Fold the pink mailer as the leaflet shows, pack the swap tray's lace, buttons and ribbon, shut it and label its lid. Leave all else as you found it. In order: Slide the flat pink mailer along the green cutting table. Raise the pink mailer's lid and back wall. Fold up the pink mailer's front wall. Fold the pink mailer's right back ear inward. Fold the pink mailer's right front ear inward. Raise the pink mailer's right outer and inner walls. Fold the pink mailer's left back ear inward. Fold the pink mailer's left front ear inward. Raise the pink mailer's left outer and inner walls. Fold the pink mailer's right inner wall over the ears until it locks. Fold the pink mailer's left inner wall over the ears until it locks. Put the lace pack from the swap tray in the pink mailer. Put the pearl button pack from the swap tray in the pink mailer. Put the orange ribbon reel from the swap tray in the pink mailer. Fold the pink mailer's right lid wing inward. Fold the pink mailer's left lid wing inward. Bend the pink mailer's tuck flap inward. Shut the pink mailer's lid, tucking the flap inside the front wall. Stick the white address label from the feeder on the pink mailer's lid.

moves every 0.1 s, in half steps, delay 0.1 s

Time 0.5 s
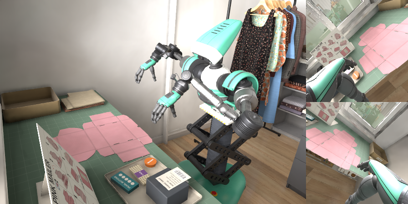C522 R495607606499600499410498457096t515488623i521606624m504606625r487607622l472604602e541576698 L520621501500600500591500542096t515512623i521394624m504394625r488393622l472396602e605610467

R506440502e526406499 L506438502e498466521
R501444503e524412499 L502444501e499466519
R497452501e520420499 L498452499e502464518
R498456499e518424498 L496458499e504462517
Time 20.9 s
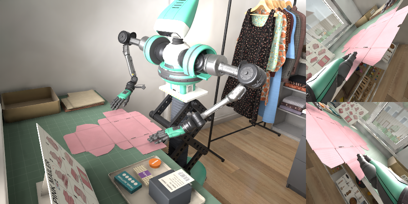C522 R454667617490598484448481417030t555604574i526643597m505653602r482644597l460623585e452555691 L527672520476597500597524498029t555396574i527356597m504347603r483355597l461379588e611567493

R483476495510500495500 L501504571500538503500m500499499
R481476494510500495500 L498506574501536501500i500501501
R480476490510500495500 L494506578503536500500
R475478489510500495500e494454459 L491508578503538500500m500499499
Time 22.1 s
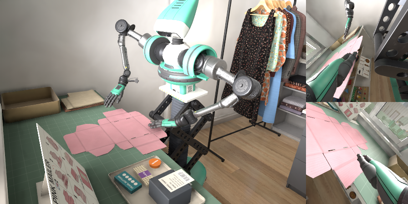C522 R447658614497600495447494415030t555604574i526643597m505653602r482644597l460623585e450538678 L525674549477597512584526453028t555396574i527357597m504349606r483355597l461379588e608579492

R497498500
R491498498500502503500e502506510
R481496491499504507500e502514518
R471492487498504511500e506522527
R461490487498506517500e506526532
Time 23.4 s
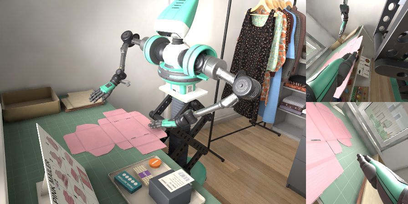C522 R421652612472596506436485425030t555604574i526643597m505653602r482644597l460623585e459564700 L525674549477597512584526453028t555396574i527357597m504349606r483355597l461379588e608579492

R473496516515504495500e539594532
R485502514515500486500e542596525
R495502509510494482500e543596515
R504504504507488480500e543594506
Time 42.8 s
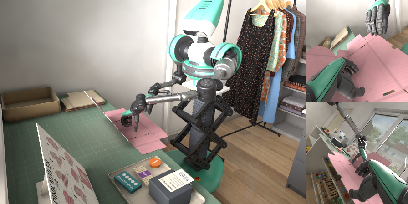C522 R498658587483579441478439424050t515515624i521579625m504579625r487580622l473582609e556634704 L479663540500600501559500419049t515486625i521421626m504421625r487420622l473418609e571596522

R498534499 L500528500e495506506
R500534500 L503530500
R498524499 L504532498t500498500
Lm500499500
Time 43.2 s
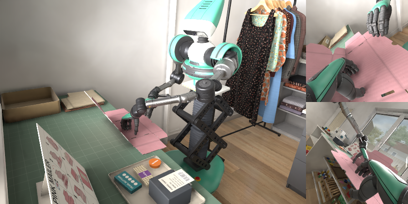C522 R498664587483579441479438424050t515515624i521579625m504579625r487580622l473582609e553634705 L479665540499600500559500419051t515488624i521422625m504421625r487420622l473418609e570596523

Lt500497500
Li500498500
L504532498t500496500
Lm500498500
L504532498t500495501i501498501
R494502495
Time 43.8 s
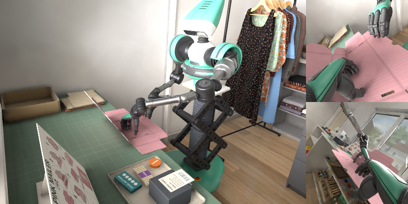C522 R498665587483579441479438424050t515515624i521579625m504579625r487580622l473582609e553634705 L478665540500600500559500419052t515488624i521421625m504421625r487420622l473418609e570596523

Lm500499501
Lt499494500m500501500
Li500497500m500501500
hold
Lt498494500m500501500
R488500492 Lt498494500
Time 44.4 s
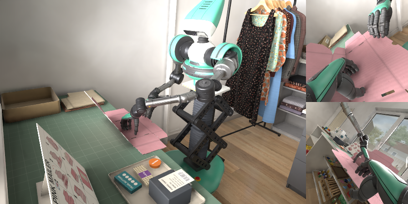C522 R498665587483579441479438424050t515515624i521579625m504579625r487580622l473582609e553634705 L478665540500600500559500419051t516487625i521421625m504420625r487420622l473418609e570595523

R472500484e491510477 Lt498493500
R460500476 Li499497501
R456498472
R465480473507502498500
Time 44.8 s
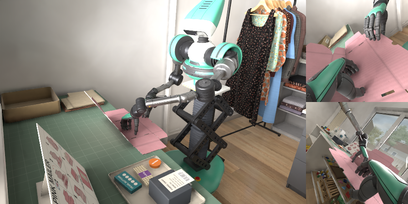C522 R492665583484579441479439424051t516513624i521579625m504579625r487580622l473582609e549636700 L479665540500600500559500419051t515487625i521421625m504421625r487420622l473418609e570595523

R471450475517504496500
R470432474525508493500t498506500e506526426 Lt498493499
R458432469532512491500t497509500e463520423 Li502497500
R446444461533514489500t497512500e422512425 Li502498500
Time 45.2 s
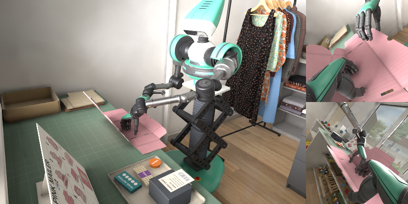C522 R488655580485588454472452417058t516507624i521579625m504579625r487580622l473582609e549640687 L478665540499600500560500420050t515486624i519420625m504421625r487420622l473418609e570596523

R436458455535516488500t498513500e402502420
R432478454530516489500t499512500e397490426 Li502499500
R426492454522516493500t498512500e416486435
R432508459514514496500t498513500e437484448 Lt498493500i503499501m500499500
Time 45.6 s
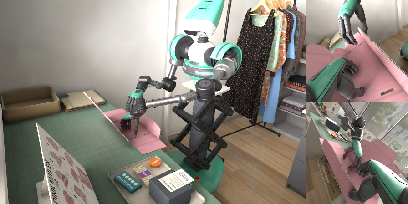C522 R476650572488596474461471413053t515511625i521579625m504579625r487580622l473582609e530639673 L478665540500600500560500420050t515486624i520419625m504421625r487420622l473418609e570595523

R441520464508512497500e449484464
R459522475504508498500t498511499e462486483 Li502500501
R475514486503504500500e478492494
Li502501500
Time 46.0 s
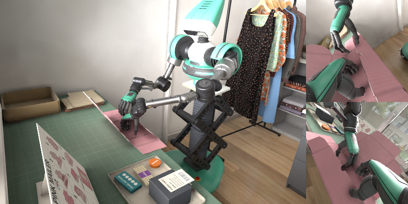C522 R468652568489597479455476414050t516515625i521579625m504579625r487580622l473582609e523637668 L478665540499600500560500420051t515486624i521420626m504420625r487420622l473418609e570596523

hold
Lt498493500
R497504500
R522492514495494503500t497508498
R551480533488486505500
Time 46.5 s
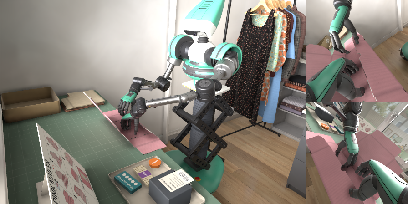C522 R468652568489597479455476414048t515517625i521579625m504579625r487580622l473582609e523637670 L478665540500600500560500420051t515486624i522420625m504420625r487420622l473418609e570595523

R570482545482482508500t498504499 Li501501500
R570486545481484507500t499500500 Li501502501
R551462533486490504500t500498500 Lt498493500i500502501
R523436522493496499500t501496501
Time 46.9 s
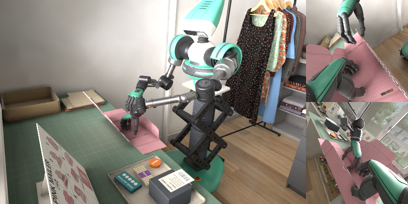C522 R481648576486593467465464413043t513521623i521579625m504579625r487580622l473582609e531638685 L478665540500600500560500420051t515486624i522420625m504420625r487420622l473418609e570596523

R475440526502506489500t502494501
R436466540508514478500
R413482549512518471500t501497500
R410486552512520471500
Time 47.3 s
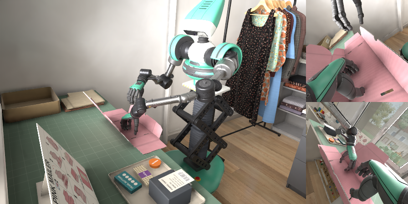C522 R476637583493595469458469415049t514516624i521579625m504579625r487580622l473582609e524636684 L478665540500600500560500420051t515486625i521420626m504420625r487420622l473418609e570595523

R409486550512520471500 Li500501500
R410488549512520471500 Lt499492500
R409494535511518472500
R409504519510516474500
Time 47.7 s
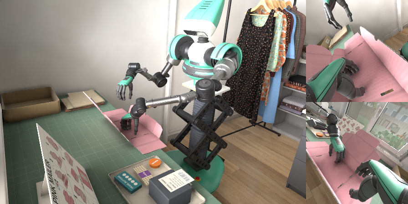C522 R460634594509597476442485420050t515515624i521579625m504579625r487580622l473582609e513631682 L478665540500600500559500420051t515486625i521421626m504420625r487420622l473418609e570595523

R410520494507512477500
R409534474503510479500 Lt499492499
R409542461501510480500 Li500501499
R409542458501510480500
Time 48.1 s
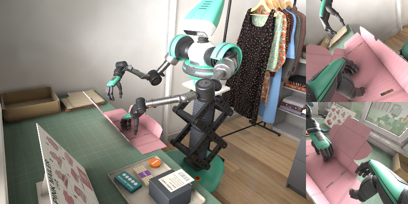C522 R443638592523595477434498425050t515515624i521579625m504579625r487580622l473582609e503625671 L478665540500600500559500420051t515486625i521420626m504420625r487420622l473418609e570595523

R409542458501510480500
R415540461502510483500 Li500502500
R443528474501506490500 Lt500491500m500500501
Li500503501
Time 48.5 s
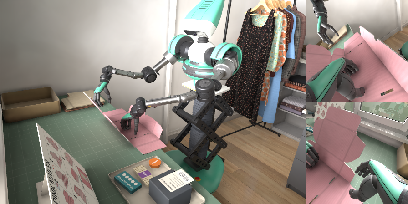C522 R427645585536590476431509429050t515515624i521579625m504579625r487580622l473582609e494614658 L478665540500600499559500419051t515486624i521420625m504420625r487420622l473418609e570595523

R493506496
R497506497502502501500 Lm500500501
hold
hold
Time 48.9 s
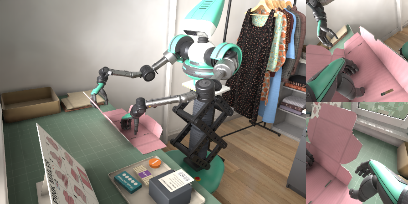C522 R426646584535590476430509429050t515515624i521579625m504579625r487580622l473582609e494614658 L478665540500600500559500419050t515486625i521421625m504421625r487420622l473418609e570595523

R500534482500498500500
R504560471500496500500
R509572468
R513556476502498501500 Lt500490499
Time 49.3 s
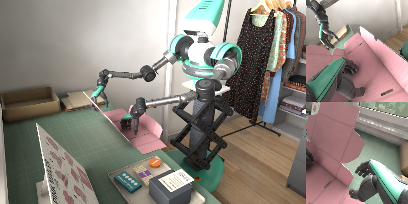C522 R427653581536590477431509428050t515515624i521579625m504579625r487580622l473582609e495615655 L478665540500600500559500419050t515486625i521421626m504421625r487420622l473418609e570595523

R530520499503498503500
R547482517505498504500
R562464514510500506500 Lt500490499m499500500
R569464497515500507500
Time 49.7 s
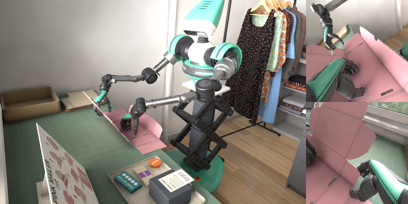C522 R434654582534592479432508428050t515515624i521580625m504579625r487580622l473582609e500621661 L478665540499600500559500419050t515486624i521421626m504421625r487420622l473418609e570596523

R569470472521500513500
R562478453528500516500i501499500 Lm500499500
R551490435528498516500
R539498428524498513500 Lt501489499
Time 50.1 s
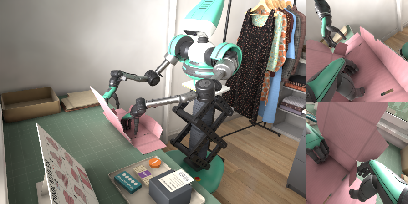C522 R447649577524597494430513430049t515515624i521579625m504579625r487580622l473582609e503623658 L478665540499600500559500419051t515486624i521420626m504421625r487420622l473418609e570596523

R521506436516498509500e487476457 Li500503500
R505504454510500506500e485476474
R494486498502500501500
R494462532493500496500i501501500 Lt501490500
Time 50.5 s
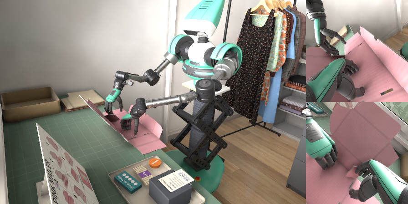C522 R451649567518598504429516431049t515515624i521578625m504579625r487580622l473582609e500619653 L478665540500600500559500419051t515486624i521420625m504420625r487420622l473418609e570595523

R491444547491500495500
R492442543491498498500i500501500
R513466546489490506500 Li500504500
R541496554486484517500i499500500 Lm501500500
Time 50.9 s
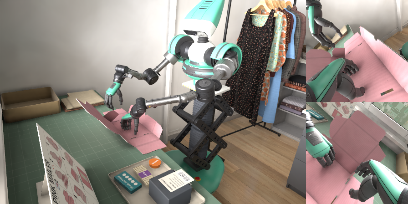C522 R450639574519598498430513430050t515515624i522579625m504579625r487580622l473582609e499620659 L478665540500600500559500419050t515486624i521420625m504420625r487420622l473418609e570595523

R558514561483480525500
R560514562482480527500
R560516562483480525500
R558516561483480525500
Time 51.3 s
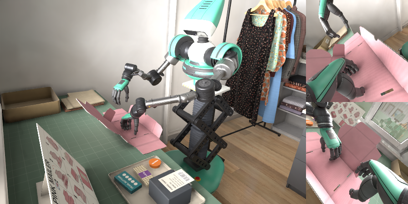C522 R461639587502599487440491421050t515515624i521579625m504579625r487580622l473582609e511629684 L478665540500600500559500419050t515486625i521420625m505420625r487420622l473418609e570595523

R555520559483480525500 Li499504499m499500500
R546528551486482522500
R522550527491488513500 Lt501489499i500505500
R497566500499492504500
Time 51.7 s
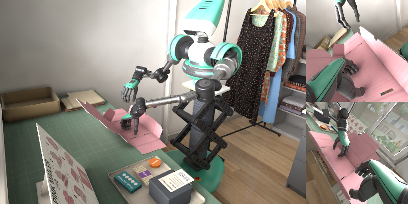C522 R471643598487596476453473416050t515515624i521579625m504579625r487580622l473582609e524629703 L479665540500600499559499419049t514486624i520423625m504420625r487420622l473418609e569595523

R482562484501486498500 Li500501500
R479538482504476498500 Li500501500
R479520484504466498500e454480492 Li500500501
R478508483504464498500 Lm500501501
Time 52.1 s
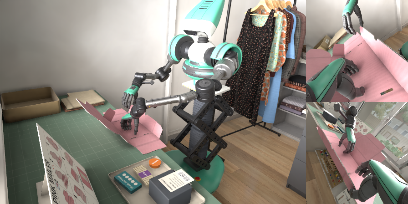C522 R469653596489596476464474411050t515515624i521579625m504579625r487580622l473582609e519627702 L479665540500600499559500419049t515485624i521423625m504420625r487420622l473418609e570595523

R465500473500478497500
R453492459496494499500 Lt502491499i500499500
R452492442493508502500 Li500498500
R458494432492516503500
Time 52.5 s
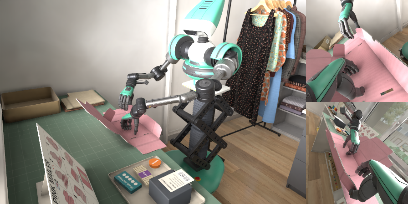C522 R462652590493596474475473407051t515514624i521579625m504579625r487580622l473582609e512626694 L478665540499600500559500419048t515485624i521423625m504421625r487420622l473418609e570595523

R480496422493522502500 Li500497500
R503496420497526500500 Lt501491500
R535496432503530500500 Li500496500
R556494451507534498500 Lt501492500
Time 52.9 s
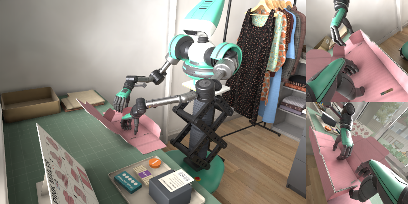C522 R460651576489595472462470413051t514513624i521579625m504579625r487580622l473582609e514632680 L478665540499600500559500419048t515485624i521423625m504420625r487420622l473418609e570595523

R562496472508528497500 Li501497501m500501500
R546498487505518497500t501502501 Li501497501
R501490498501502498500 L504532501501500498500
R459472504497488503500t502501500 Lt501493500
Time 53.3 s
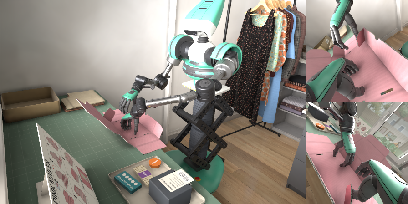C522 R471650571486597478447474419050t514515625i521579625m504579625r487580622l473582609e520635675 L478665540499600500559500419048t515484624i521421625m504421625r487420622l473418609e570595523

R439452513495482503500t502501500
R446446517493480502500t501500500 Lt501494500
R467462511t500499500
R483486504499494502500 Li500498500m500499500
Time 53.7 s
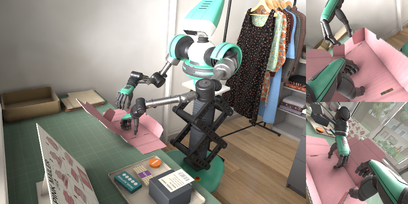C522 R461640573487595473458470414049t515515625i521579625m504579625r487580622l473582609e511630678 L478665540500600500559500420048t515484624i521421625m504421625r487420622l473418609e570595523

Lt501494500
R498504499500500500500
Lt501495500
hold
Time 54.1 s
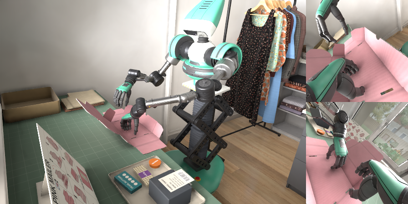C522 R461639574487595473459470414050t515514625i521579625m504579625r487580622l473582609e511630678 L478665540500600499559500420048t515484624i521421625m504421625r487420622l473418609e570595523

Li499498501
Lt500496500
R494506498
hold
Lt501496500
hold
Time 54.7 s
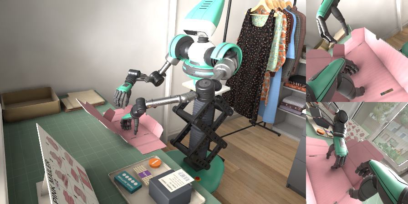C522 R460639574487595473459470414050t515514625i521579625m504579625r487580622l473582609e511630678 L478665540500600500559500419049t515485624i521421626m504421625r487420622l473418609e570595523

Li500496500
R497504497
R494502510496492499500
R488498532490480499500 Lt501497500i501496501
R481494552484470500500
R480492560482466500500
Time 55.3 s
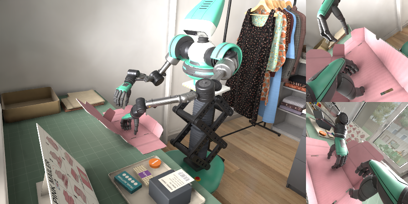C522 R460639578489594468467466412050t515514625i521579625m504579625r487580622l473582609e510628686 L478665540500600500559500419049t515485624i521421625m504420625r487420622l473418609e570595523

R480492560482464500500
R479492558480464501500
R477492557480464501500
R479492558482464500500 Lt501497500
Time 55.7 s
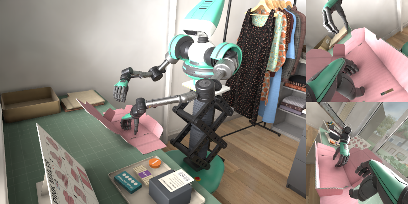C522 R457636589497589454489454412050t515514625i521579625m504579625r487580622l473582609e509624696 L478665540499600500559501419049t515485624i521421626m504420625r487420622l473418609e570595523

R480492557482464500500 Lt501498501
R478492555482464500500
R476500556483468498500 Li500495500
R471516557487474499500
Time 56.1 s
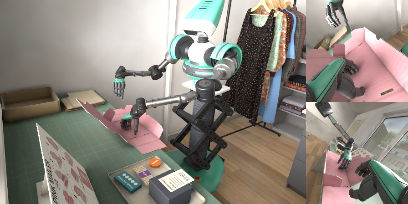C522 R454634599507583444508444418050t515514625i521579625m504579625r487580622l473582609e509623697 L478665540500600500559500420049t515485625i521421626m504420625r487420622l473418609e570595523

R467540559493484499500
R462560559497492500500
R461576554 Lt501499500
R466584542
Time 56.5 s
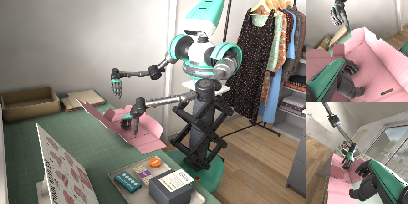C522 R449640611513579440518438423050t515514625i521579625m504579625r487580622l473582609e507623696 L478665540500600499559500419049t515485625i521421625m504420625r487420622l473418609e570595523

R479584524
R491580508 Li500494500
R497570497
R501562493 Lt501499500
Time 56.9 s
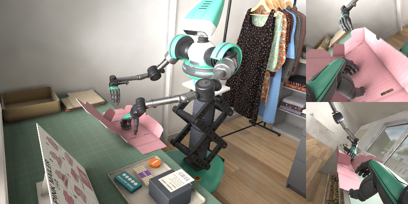C522 R445656617514579440518438424050t515514625i521579625m504579625r487580622l473582609e507624692 L478665540500600500559500419049t515485624i521421625m504421625r487420622l473418609e570595523

R505548485 Li500495501
R512528474
R517512465
R524504460
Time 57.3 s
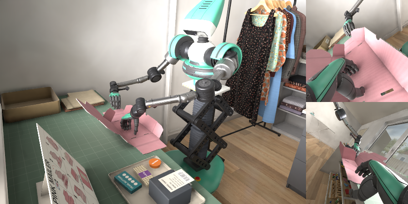C522 R446665615514579440518438423050t515514625i521579625m504579625r487580622l473582609e507625688 L478665540500600500559500419049t515486624i521421625m504421625r487420622l473418609e570595523

R519504466 Lt501499501
hold
R500502494
hold
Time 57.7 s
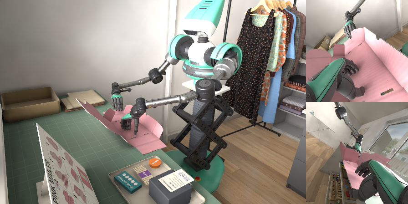C522 R450665609514579440518439423051t515514625i521579625m504579625r487580622l473582609e510627687 L478665540500600500559500419049t515485624i521421625m504421625r487420622l473418609e570595523

Lt501500500
R497502497
hold
Li500494500
R497502497t500501499
hold
Li500494501
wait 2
